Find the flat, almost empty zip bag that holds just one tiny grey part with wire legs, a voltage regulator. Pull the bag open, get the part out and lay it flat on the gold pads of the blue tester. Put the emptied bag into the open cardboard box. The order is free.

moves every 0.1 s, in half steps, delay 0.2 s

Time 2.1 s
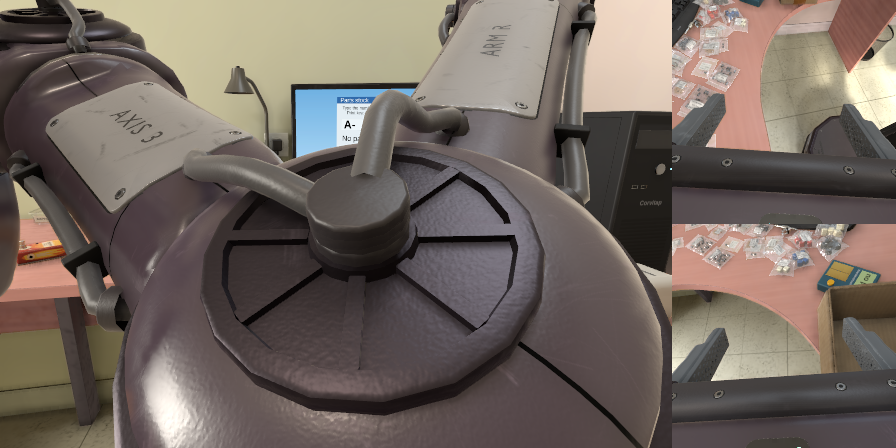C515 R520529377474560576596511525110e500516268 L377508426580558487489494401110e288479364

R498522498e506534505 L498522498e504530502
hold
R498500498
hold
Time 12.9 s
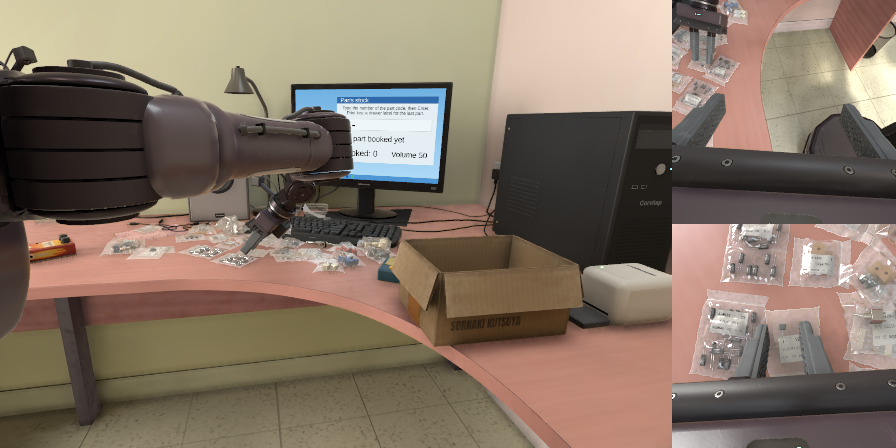C515 R444578471438577516525500597028e492508384 L377512426580558487488494401110e288486364

hold
hold
R500500496
R500502496500500500495
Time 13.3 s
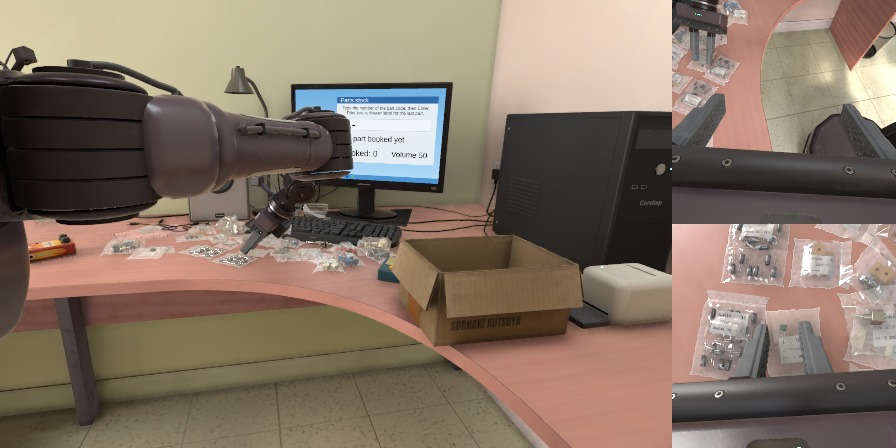C515 R444578471438577516525500597028e492508384 L377512426580558487489494401110e288486364

R500500496
R500498496500500500492
hold
R498500496500500500503
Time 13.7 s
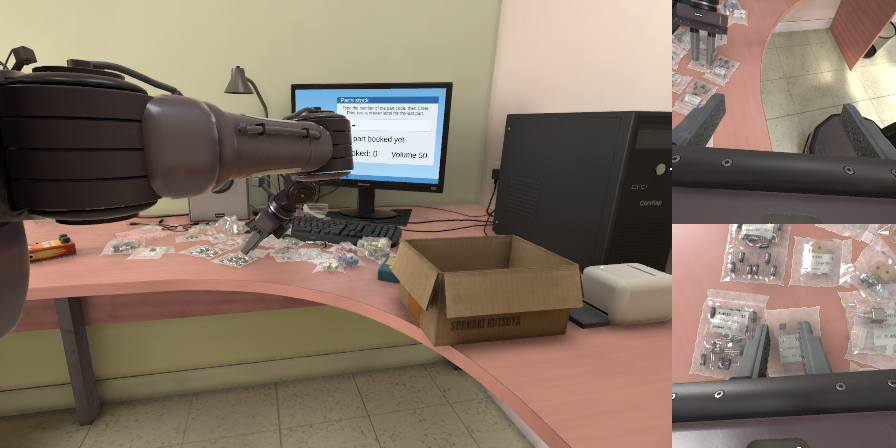C515 R444578471438576516525500597020e492508383 L377512426580558487489494401110e288486364

hold
hold
R498498498500500500493
R498498498
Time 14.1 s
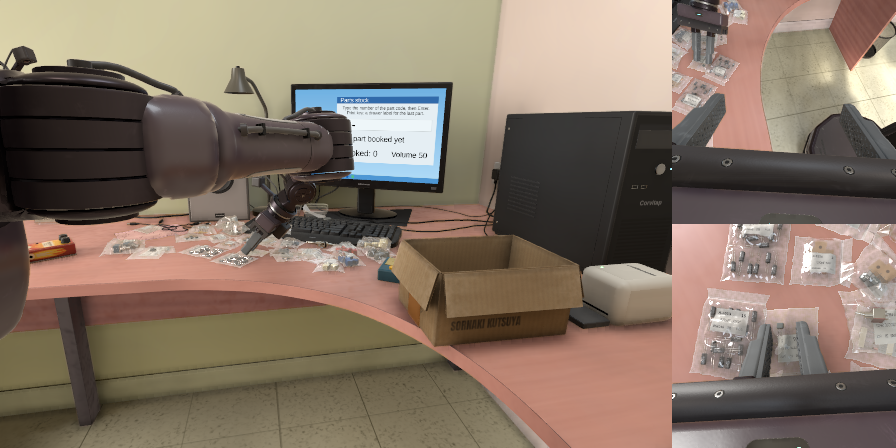C515 R444578470437576516525500597023e492508383 L377512426580558487489494401110e288486364

R498498496
hold
R498500496500500500503
hold
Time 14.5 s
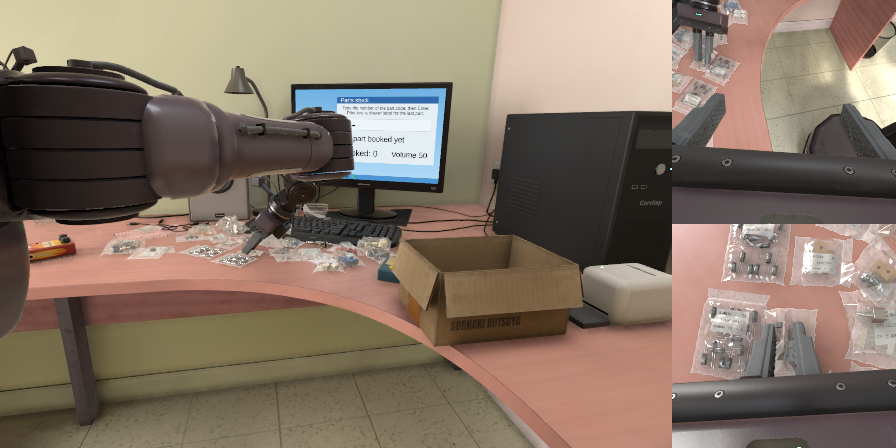C515 R444578470437576516525500597015e493508383 L377512426580558487489494401110e288486364

hold
hold
hold
hold
